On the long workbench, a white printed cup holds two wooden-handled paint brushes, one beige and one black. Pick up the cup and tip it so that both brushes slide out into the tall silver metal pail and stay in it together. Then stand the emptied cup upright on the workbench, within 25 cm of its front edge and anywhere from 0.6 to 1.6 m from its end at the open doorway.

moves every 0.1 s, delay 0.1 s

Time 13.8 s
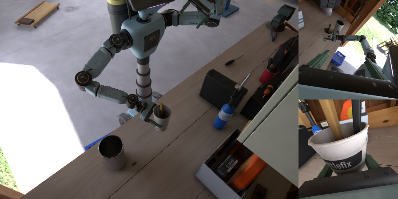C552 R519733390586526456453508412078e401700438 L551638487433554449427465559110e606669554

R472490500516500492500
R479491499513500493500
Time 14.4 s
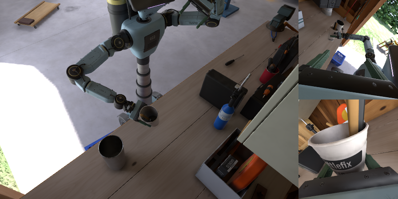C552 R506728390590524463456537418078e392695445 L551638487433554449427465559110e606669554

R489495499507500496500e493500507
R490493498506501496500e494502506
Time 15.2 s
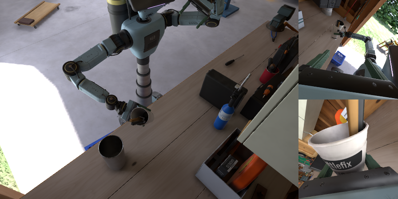C552 R496723388593521468462560429078e387695450 L551638487433554449427465559110e606669554

R483488495513500493500
R481486493515500492500
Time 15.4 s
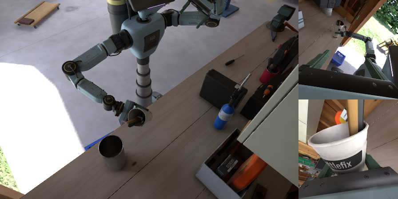C552 R493721387593519470465567435078e385696452 L551638487433554449427465559110e606669554

R481485492516500491500
R482485491516500491500
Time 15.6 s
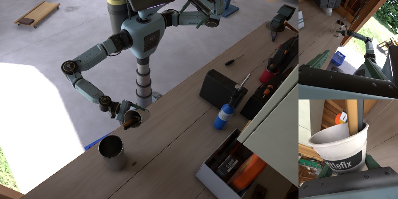C552 R489718386595517472470577443078e384697453 L551638487433554449427465559110e606669554

R483485490516500491500
R484486489516500492500
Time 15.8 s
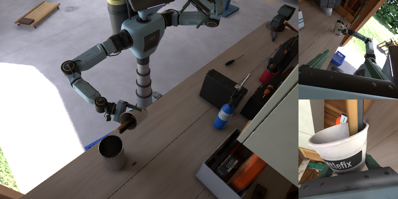C552 R485715384596514474475585453078e383697454 L551638487433554449427465559110e606669554

R485486488516500492500
R486486487516501491500
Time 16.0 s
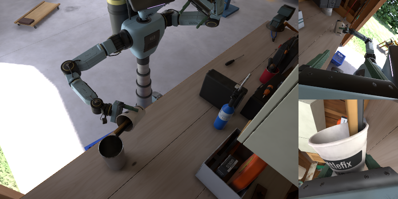C552 R481712381596511476481591464078e384697454 L551638487433554449427465559110e606669554

R487486486516501491500
R488487485516500491500
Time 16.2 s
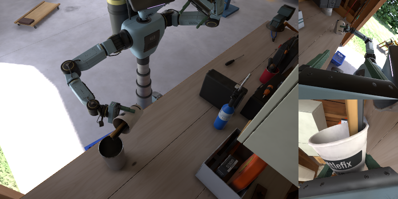C552 R478709378597507476487596476078e384696453 L551638487433554449427465559110e606669554

R489487484515500491500
R490487485515500492500
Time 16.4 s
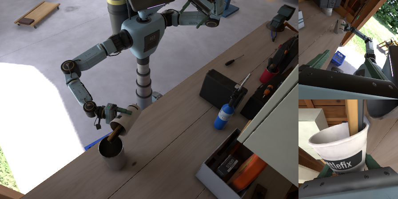C552 R476706375597503477494599488078e385695451 L551638487433554449427465559110e606669554

R492487488516500492500
R495488490516500491500
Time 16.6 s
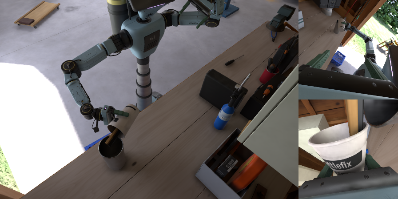C552 R474703372597500478500600499078e386693450 L551638487433554449427465559110e606669554

R495488490516501491500
R495488491516501492500
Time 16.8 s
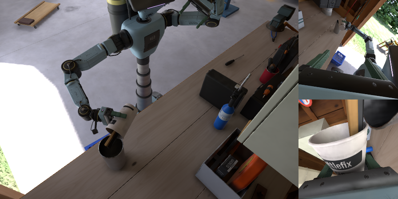C552 R473701370597496478507599512078e387692449 L551638487433554449427465559110e606669554

R495489491516500492500
R494489489516500491500
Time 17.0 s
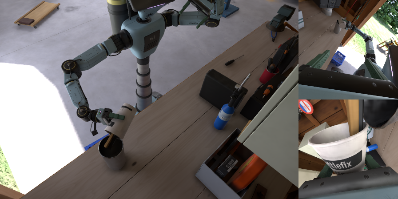C552 R472698368597493476512596524078e388691448 L551638487433554449427465559110e606669554

R494490488516500491500
R493492487516500491500
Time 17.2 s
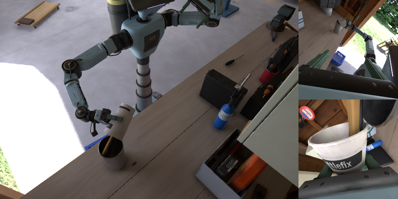C552 R470696365596490476519592536078e389689447 L551638487433554449427465559110e606669554

R493492487515500491500
R493494486516501492500
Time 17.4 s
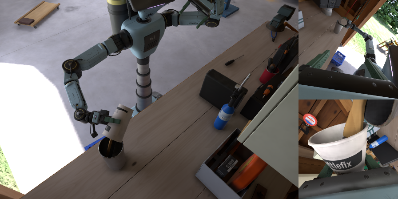C552 R469694363596486474525585546078e391687445 L551638487433554449427465559110e606669554

R493495486516501492500
R493496486516500491500
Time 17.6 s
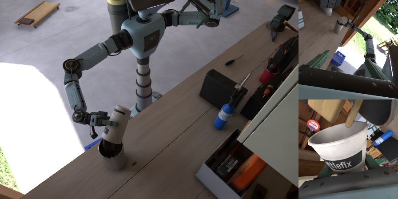C552 R467693360595484472530577556078e392686444 L551638487433554449427465559110e606669554

R493496486516500491500
R494498489513500493500
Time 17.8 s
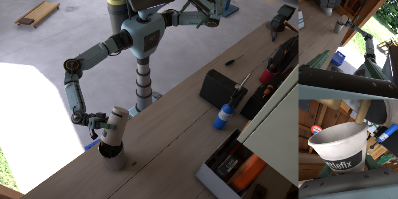C552 R466692357593481470535568565078e394684442 L551638487433554449427465559110e606669554

hold
hold
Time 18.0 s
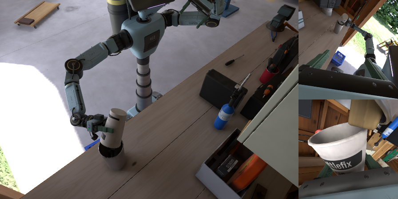C552 R465691355593479469537560570078e395684442 L551638487433554449427465559110e606669554

R500500500
hold
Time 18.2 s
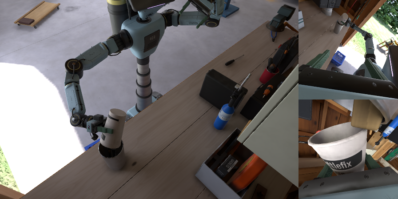C552 R465691355593479468538560570078e395684442 L551638487433554449427465559110e606669554

R500495501498500501500
R502486504494500503500
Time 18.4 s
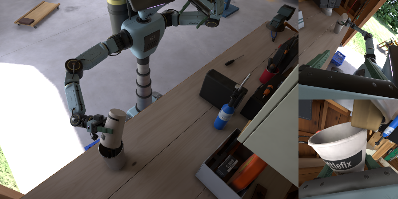C552 R465691355593479469537561570078e395684442 L551638487433554449427465559110e606669554

R504481509489500506500
R506482513483500510500
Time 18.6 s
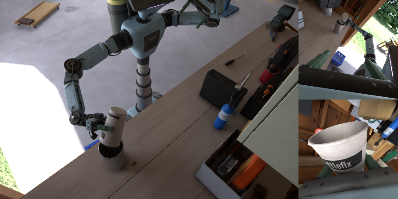C552 R465687356593481470535568565078e393685444 L551638487433554449427465559110e606669554

R507487516477500513500
R508493519472500515500
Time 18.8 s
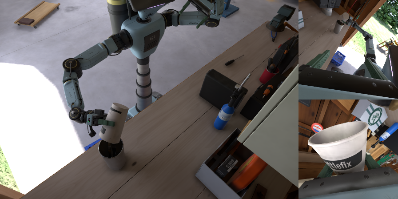C552 R467684360595485473528581552078e391686445 L551638487433554449427465559110e606669554

R510501522469499516500
R511509525468499517500
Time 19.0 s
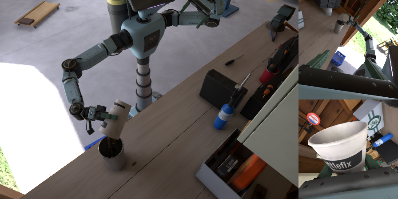C552 R469683364597491476517593532078e389690447 L551638487433554449427465559110e606669554

R511518525468500517500
R510526523468500517500
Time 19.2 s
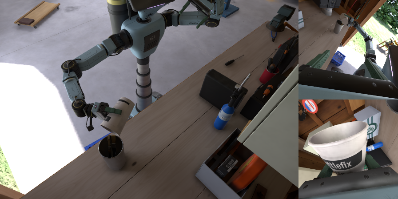C552 R471687370597497477505600508078e386695450 L551638487433554449427465559110e606669554

R508532520469499517500
R507535516469499517500
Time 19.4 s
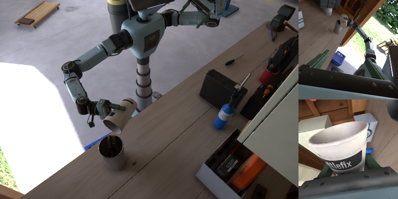C552 R473694374597504477492598484078e385699453 L551638487433554449427465559110e606669554

R506536513468500517500
R505536511469500517500
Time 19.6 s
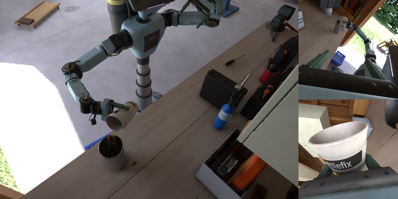C552 R475701377596511475480590461078e384702455 L551638487433554449427465559110e606669554

R504537509469500517500
R503538508469500517500e496510509
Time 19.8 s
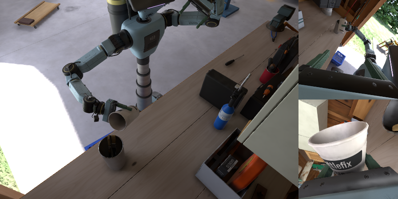C552 R476709379594517472469575442078e383706457 L551638487433554449427465559110e606669554

R502538506469500517500
R501538505468500518500
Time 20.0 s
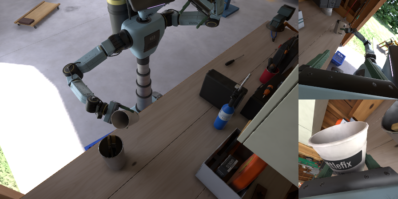C552 R476718381592521467461555426078e382708459 L551638487433554449427465559110e606669554

R501538503470500516500
R501538502473499515500
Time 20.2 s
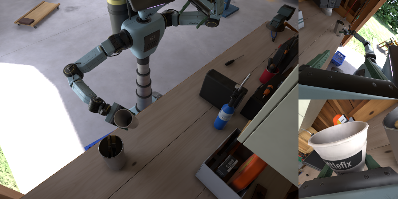C552 R476726381589524461455531416078e381711462 L551638487433554449427465559110e606669554

R501537502477499513500
R500537501483500510500
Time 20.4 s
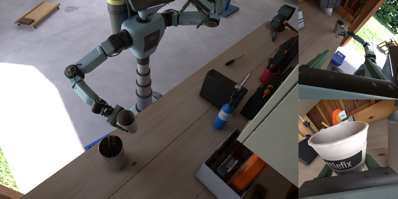C552 R477734382587526458454511412078e382715463 L551638487433554449427465559110e606669554

R500534501489500506500
R500529500
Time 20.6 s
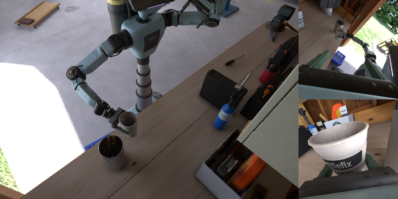C552 R477742382586526455453501412078e383720465 L551638487433554449427465559110e606669554

R500523500
R500516501
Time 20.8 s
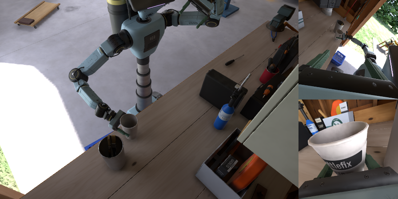C552 R477747382585526455453500412078e385724466 L551638487433554449427465559110e606669554

R500509501
hold
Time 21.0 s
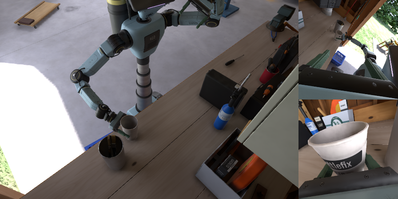C552 R477749382585526455453500412078e386726467 L551638487433554449427465559110e606669554

hold
hold
R500501500500500500532
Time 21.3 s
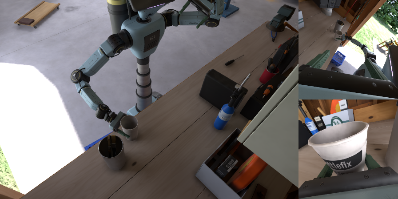C552 R477749382585526455453500412078e386726467 L551638487433554449427465559110e606669554

hold
hold
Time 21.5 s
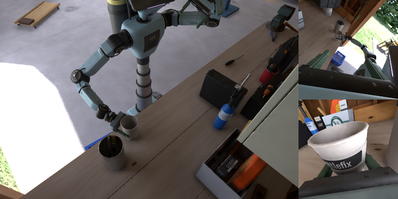C552 R477749382585526455453500412094e386726467 L551638487433554449427465559110e606669554

hold
hold
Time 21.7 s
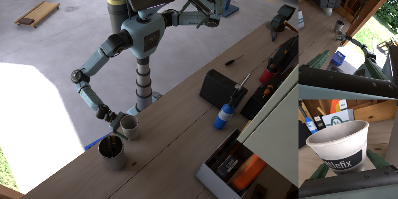C552 R477749382585526455453500412110e386726467 L551638487433554449427465559110e606669554

hold
R494497503
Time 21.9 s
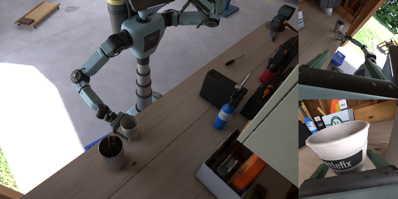C552 R477749382585526455453500412110e386726467 L551638487433554449427465559110e606669554

R483494509
R472490515
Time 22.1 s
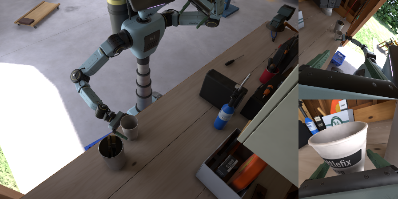C552 R473748383585526455453500412110e384726469 L551638487433554449427465559110e606669554

R465486519
R463482520
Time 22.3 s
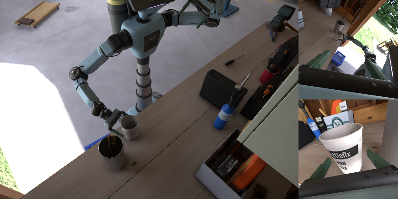C552 R466745388585526455453500412110e380725476 L551638487433554449427465559110e606669554

R463480520
R466477518
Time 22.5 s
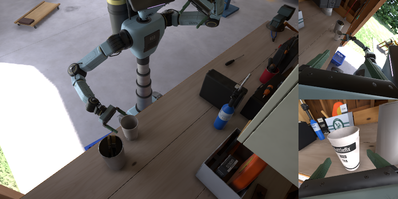C552 R458741392585526455453500412110e377724483 L551638487433554449427465559110e606669554

R471476516
R480481511
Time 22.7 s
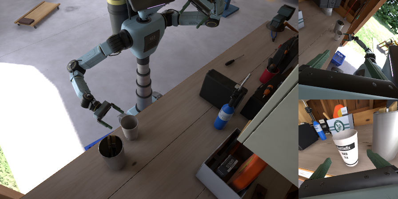C552 R451736395585526455453500412110e374723489 L551638487433554449427465559110e606669554

R491491505
hold
